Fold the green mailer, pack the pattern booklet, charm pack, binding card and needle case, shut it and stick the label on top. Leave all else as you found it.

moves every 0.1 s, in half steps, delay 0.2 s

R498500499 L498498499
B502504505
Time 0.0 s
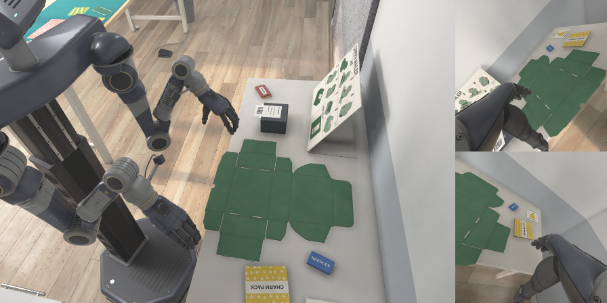C548 R448692356500600500588500452096t515488623i521606624m504606625r487607622l472604602e371697364 L473686453500600500412500548096t515512623i521394624m504394625r487393622l472396602e413698458

B508515518
B514528535
B519540549
B522547557
B523548559
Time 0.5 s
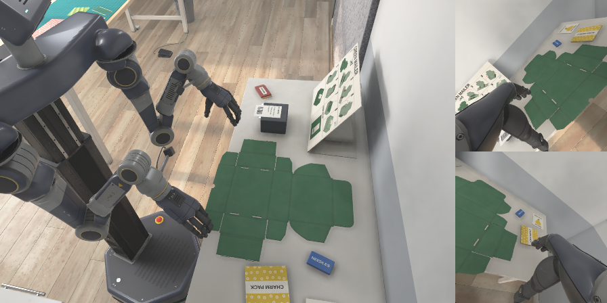C548 R459692367500600501591500459096t515488623i521606624m504606625r487607622l472604602e380697368 L477685465500600501409500541096t515512623i521394624m504394625r487393622l472396602e417698465

B521544555
R489496495 B518536545
B512525531
B505511514
hold
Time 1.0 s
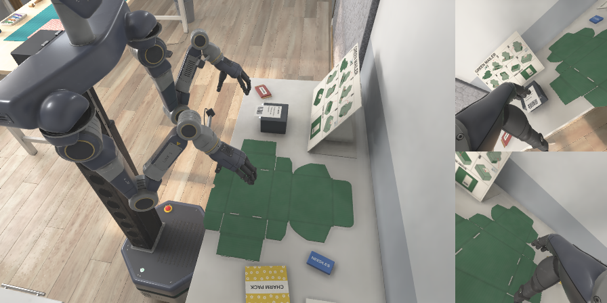C548 R488692406500600499598500478096t515488623i521606624m504606625r487607622l472604602e411697390 L486686506500600499402500522096t515512623i521394624m504394625r487393622l472396602e427698492

hold
hold
hold
hold
hold
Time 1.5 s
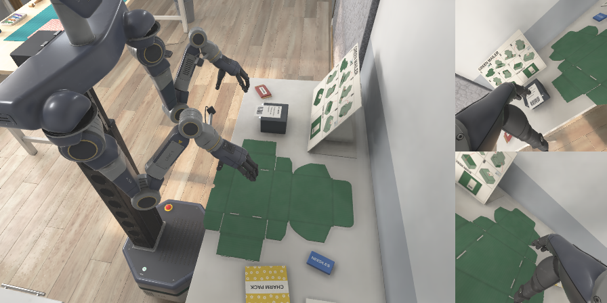C548 R489692407500600500598500479096t515488623i521606624m504606625r487607622l472604602e414697393 L486685507500600500402500521096t515512623i521394624m504394625r487393622l472396602e427698496

hold
L495498497
hold
hold
Lt514491502i501494498m500497500
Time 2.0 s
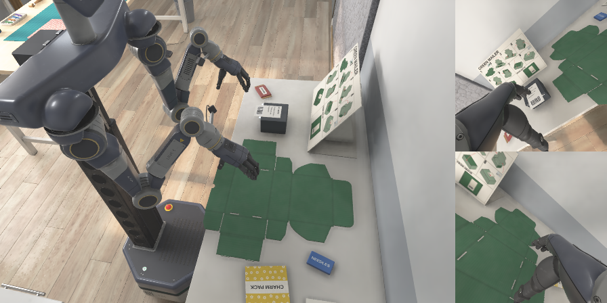C548 R489692408500600500598500479096t515488623i521606624m504606625r487607622l472604602e414697394 L486686508500600500402500521096t515512623i521394624m504394625r487393622l472396602e427698496

Lt545464498i502482491m500486497r499494498l499499499
Lt559434481i504473484m500477494r498484493l497496498
Lt541414461i505470477m500466485r496469483l493489492
Lt501419454i503481483m500472484r497476485l490481483
Lt479447469m500479484r497481484l492487488
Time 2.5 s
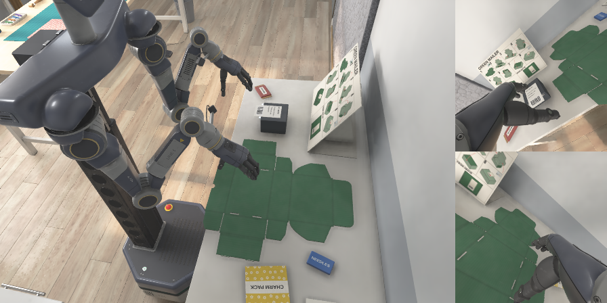C548 R489692408500600500598500479096t515488623i521606624m504606625r487607622l472604602e414697393 L486686508500600500402500521066t578450606i525368609m504369619r485375614l469392600e427698496

L498498499t481477487
Lt491495499i501499499m501502502r499495495
Lt495506508i502508507m501547523r501521515l499505504
Lt490513514i503519514m501597506r504575518l505540516
Lt482518515i503519513m501600458r507602481l514575497
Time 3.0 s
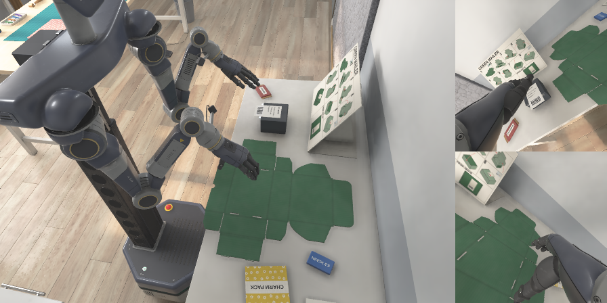C548 R489692408500600500598500479096t515488623i521606624m504606625r487607622l472604602e414697393 L486686508500600500402500521022t558400579i527364606m505362615r483361603l461382591e427698496

Lt478516510i501518509m501560439r506577444l516573461
Lt485510504i500508503r503531447l505540450
Lt493505500i500503500l506508470
Lt499503501i501498498m500500495r500500494l504499492
Li501497498r500499495l501499496
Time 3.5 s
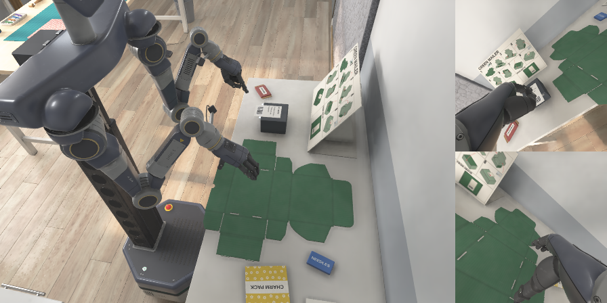C548 R489692408500600500598500479096t515488623i521606624m504606625r487607622l472604602e414697393 L486686508500600500402500521000t534420594i528393624m506460567r490463564l477464560e427698496

Ri499500500m500495500r500499500 Lt500501501i501496497r500500498l501500498
Ri497500500m500471496r500482501l500495503 Li500496497r500500498l500500498
Ri495500500m501447477r501452490l503467506 Lt499500500i500496497r500500499l500499499
Ri495500500m502448460r502438461l507440489 Li500496497l500499499
Rm502469456r502457449l507443460
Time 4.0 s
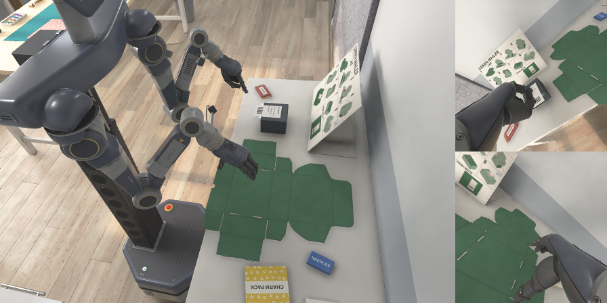C548 R489692408500600500598500479093t515488623i519606624m504587624r488595623l472601604e414697393 L486686508500600500402500521000t533422595i528394624m506460564r490463560l478464555e427698496

Rm501489472r501483462l502471455
Rr501498481
Rm500500496l500501489
Rr500500495l501500495
Rm500500499r500500498l501500497
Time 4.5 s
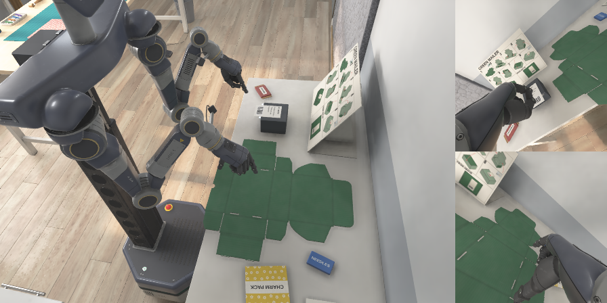C548 R489692408500600500598500479072t515488623i515605624m506543575r490540568l478539562e414697393 L486686508500600500402500521000t533422595i528394624m506460564r490463559l478463555e427698496

R499500502
R504500507500496500500
R511500520502490501500
R522500533502486501500
R531500546502480501500e531490500
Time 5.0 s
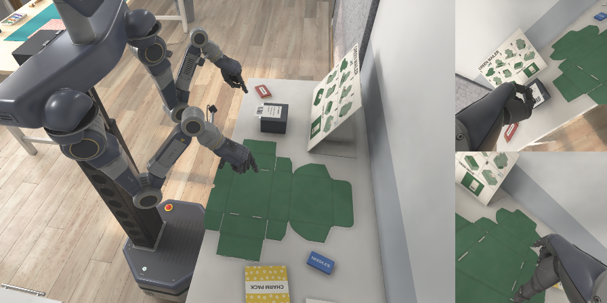C548 R490692409500600500598500481072t515488623i515605624m506544574r490540566l479539560e414697394 L486686508500600500402500521000t533422595i528394624m506460564r490463559l478463555e427698496

R538500558504474499500e541488494
R543500565504472501500e547484496
R547500571504468501500e552478497
R550500569504466501500e558474493
R551502565503466503500e563470488
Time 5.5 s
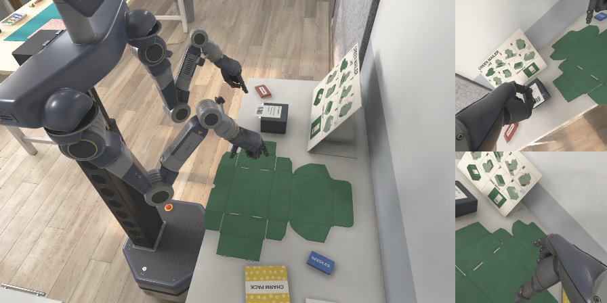C548 R502692427498600502600502508072t515488623i515605624m506544574r490540566l479539560e427692394 L486686508500600500402500521000t533422595i528394624m506460564r490463559l478463555e427698496

R552506560503466505500e567462483
R556508546501470504500e567456474
R559512526498474506500e566450468
R561516504498480508500e564446461
R565516482498486508500e559440456
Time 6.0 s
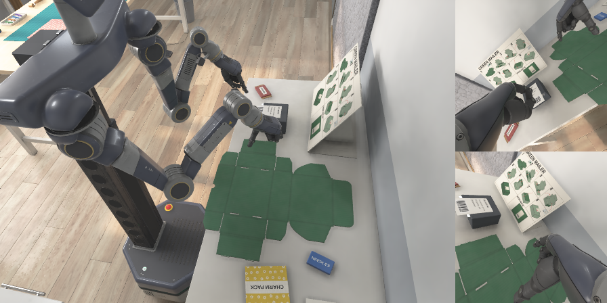C548 R518695441491600500593508537072t515488623i515605624m506544574r490540566l479539560e446681388 L486686508500600500402500521000t533422595i528394624m506460564r490463559l478463555e427698496

R568516456498494508500e552436452
R570514430498502508500e545434448
R572510408498508508500e539432446
R573504391498514506500e533432447
R568494375498520501500e525432447
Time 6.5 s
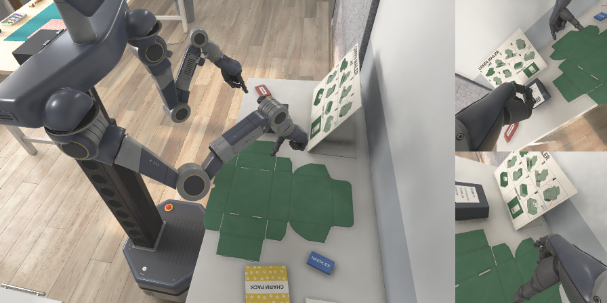C548 R537699427482598496590518540072t515488623i515605624m506544574r490540566l479539560e460663375 L486686508500600500402500521000t533422595i528394624m506460564r490463559l478463555e427698496

R563486366498524499500e517436451
R554478366499524498500e512438456
R545474369497524495500e506444460
R536470379498524493500e504454468
R528470396498520493500e500462475
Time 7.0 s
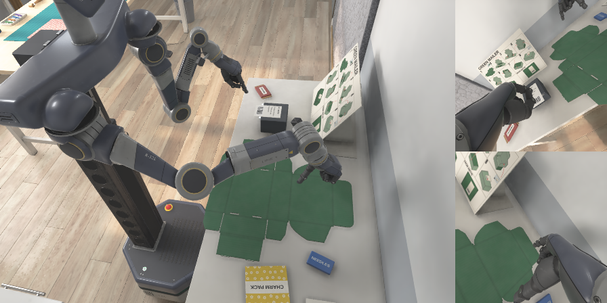C548 R554696391482598498596518519072t515488623i515605624m506544574r490540566l479539560e464645362 L486686508500600500402500521000t533422595i528394624m506460564r490463559l478463555e427698496

R519472414498516493500e501468480
R510478439499512496500e499476487
R505486464499508498500
R500494485
hold
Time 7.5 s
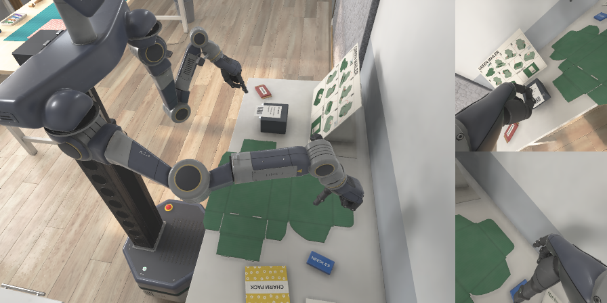C548 R560690371486599500599514506072t515488623i515605624m506544574r490540566l479539560e464638357 L486685508500600500402500521000t533422595i528394624m506460564r490463559l478463555e427698496

hold
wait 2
R496498501
R493498502
hold
hold
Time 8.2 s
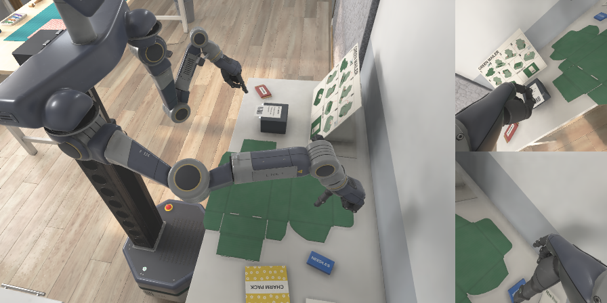C548 R560689370486599499599514505072t515488623i515605624m506544574r490540566l479539560e464638356 L486686508500600500402500521000t533422595i528394624m506460564r490463559l478463555e427698495

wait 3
L501498498
L505496495501504496500
L513492489502510492500
L521486483503516490500e509500515
L529482477504520486500e511498522
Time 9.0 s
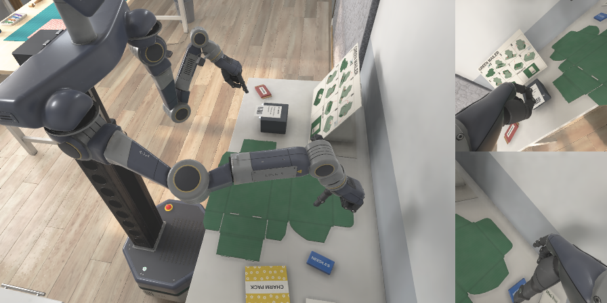C548 R560689370486599499599514505072t515488623i515605624m506544574r490540566l479539560e464638356 L487685507501600500402501522000t533422595i528394624m506460564r490463559l478463555e427698496

L534480472504522485500e509498519
L537476462503528482500e511496522
L537472454503532480500e510494525
L535472445504534478500e509494529
L533474438504538478500e508492533
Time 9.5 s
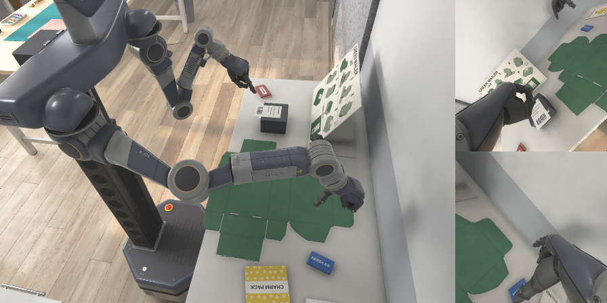C548 R560689370486599499599514505072t515488623i515605624m506544574r490540566l479539560e464638356 L497680499516599502411513545000t533422595i528394624m506460564r490463559l478463555e430697502

L529478431501540480500e507490535
L522482427499540481500e507490537
L512488423498540483500e504488540
L502496422497540487500e503486542
L493504424496540491500e501484544
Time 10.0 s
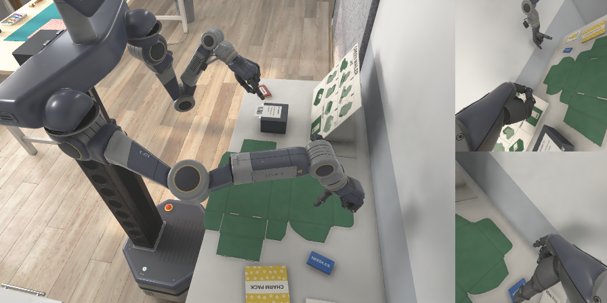C548 R560689370486599499599514505072t515488623i515605624m506544574r490540566l479539560e464638356 L506674482532595496434525571000t533422595i528394624m506460563r490463559l478463555e432695510

L487512426493538494500e496482545
L479518432492534498500e494480544
L472524441491530502500e493480542
L466530448490526506500e492480539
L465534453489522510500e490478539
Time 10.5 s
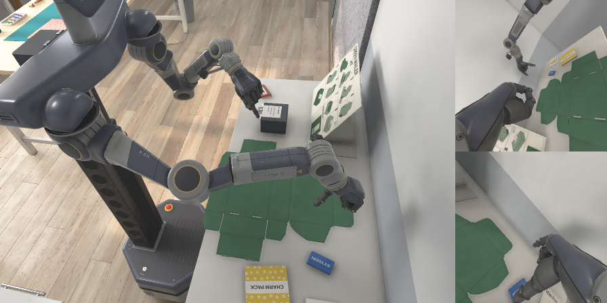C548 R560689370486599499599514505072t515488623i515605624m506544574r490540566l479539560e464638356 L504677459534592479468533589000t533422595i528394624m506460563r490463559l478463555e432689525

L465534462491520512500e490478537
L465534470491516512500e491480533
L466534479493510512500e490482528
L469532484493508512500e491482525
L473528486493506511500e492484521
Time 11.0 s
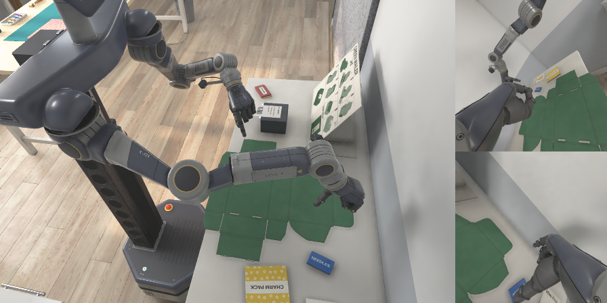C548 R560690370486599499599514505072t515488623i515605624m506544574r490540566l479539560e464638356 L494686448519592465481538591000t533422595i528394624m506460563r490463559l478463555e429683534

L475522491495504509500e493488517
L481516495498502508500e497490512
L486512496498500506500e498494508
L492506498e501498504
Le504498501
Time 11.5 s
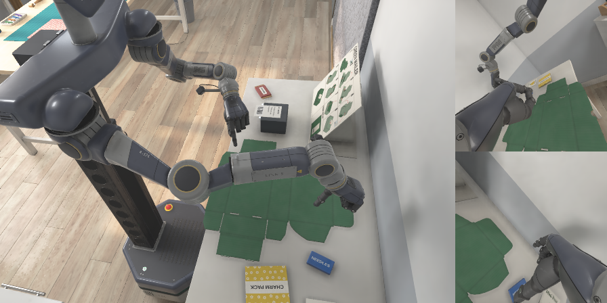C548 R560689370486599499599514505072t515488623i515605624m506544574r490540566l479539560e464638356 L488693445510592461481540590000t533422595i528394624m506460563r490463559l478463555e427680538

hold
hold
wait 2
L496498499
L494498498
hold
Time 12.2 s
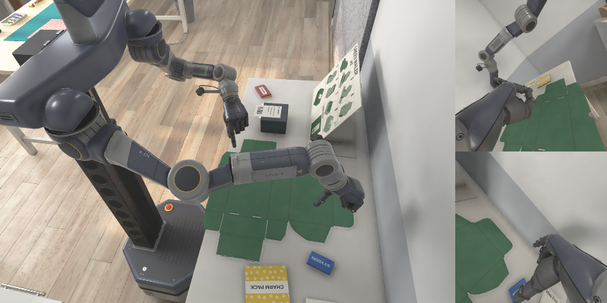C548 R560689370486599499599514505072t515488623i515605624m506544574r490540566l479539560e464638356 L487694445509591461481540589000t533422595i528394624m506460563r490463559l478463555e427679539

hold
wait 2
R496500499 L498502499
R496508499e501510502 L498510499e504512499
R496524499e501524502 L498524501e504526499
R498536499e501536502 L498536501e502538499
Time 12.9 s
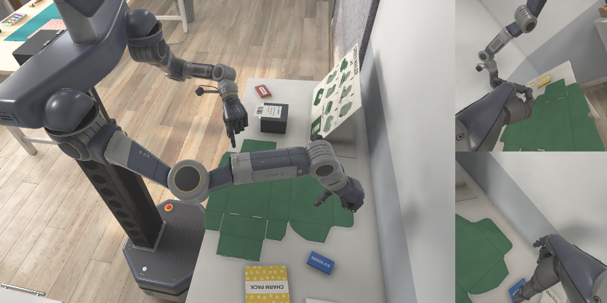C548 R560690370486599499599514505072t515488623i515605624m506544574r490540566l479539560e464639356 L487694444509591461481540589000t533422595i528394624m506460563r490463559l478463555e426681539

R498546499e501544504 L498546499e501542498
R498550501e501546504 L498552499e499544498
R496544501e501544504 L498546499e501544498
R496540499e501542502 L496542499e502542499
R496538499e501540502 L496538499e504542499
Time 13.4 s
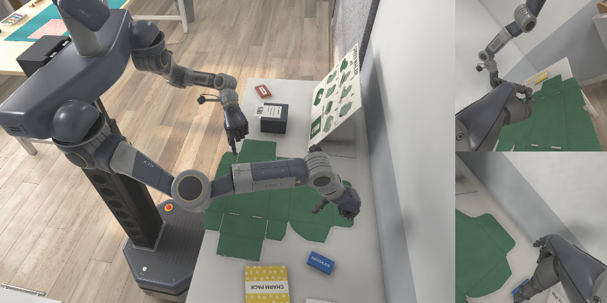C548 R560701370486599499599514505072t515488623i515605624m506544574r490540566l479539560e464648356 L487705445509591461481540589000t533422595i528394624m506460563r490463559l478463555e426690539

R498540499e501542504 L498540501e504542499
R498542499e501542504 L498542499e502542499
R498540501e501540502 L498540499e504540499
R498538499e501540502 L498538499e504540499
R496532499e501540502 L498534499e506540500
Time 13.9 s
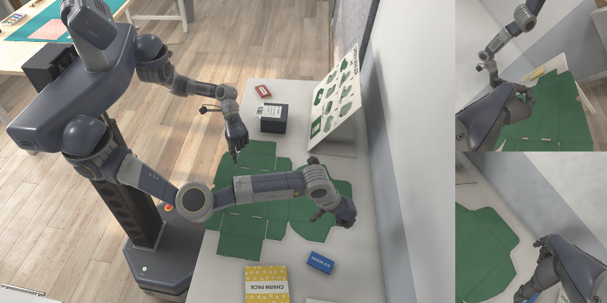C548 R560714370486599499599514505072t515488623i515605624m506544574r490540566l479539560e464662356 L487718444509591461481540589000t533422595i528394624m506460563r490463559l478463555e426704539

R496524501e502532501 L498524499e510534503
Re501516502 L498510501
hold
hold
hold
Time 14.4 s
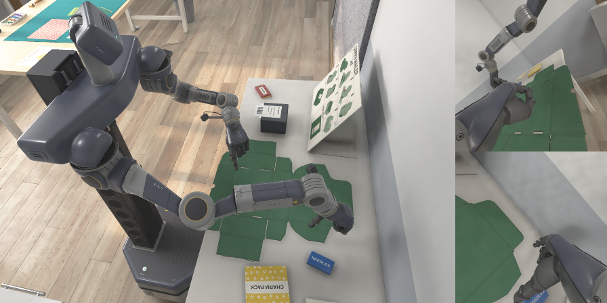C548 R560720370486599499599514505072t515488623i515605624m506544574r490540566l479539560e464669356 L487724445509591461481540589000t533422595i528394624m506460563r490463559l478463555e427711539

hold
hold
R498500499
hold
hold
hold
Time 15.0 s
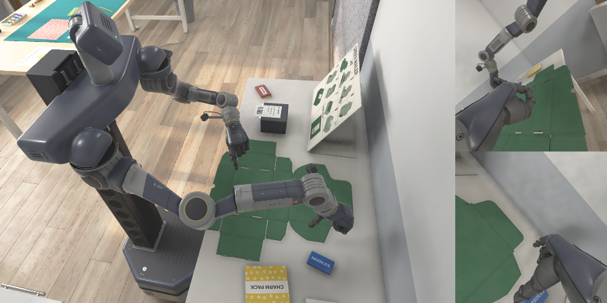C548 R560720370486599499599514505072t515488623i515605624m506544574r490540566l479539560e464669356 L487724445509591461481540589000t533422595i528394624m506460563r490463559l478463555e426711539

L498500499
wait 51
R496504499t500505502i500489502 L498506499
R496512499t500512501i500483498 L498514499
R498514499i500484496 L498516499
R498514501t500511499i500488488 L498516499
R498514501t500510494i501488485 L498516499
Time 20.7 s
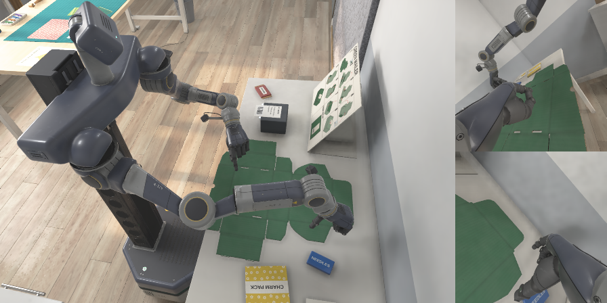C548 R560722370486599499599514505056t515496625i515591624m506544574r490540566l479539560e464670356 L487727445509591461481540589000t533422595i528394624m506460563r490463559l478463555e425711539

R498514499501498498500t500512487i501489488 L498516499
R498512499t501511484i501495494 L498516499
R498514501t501511488i501498499 L498516499498502499500
R498514501t499502500i500496499 L498514499
R498514499t500508502i502488497m500500498r500500498l500500498 L498514499500500500500
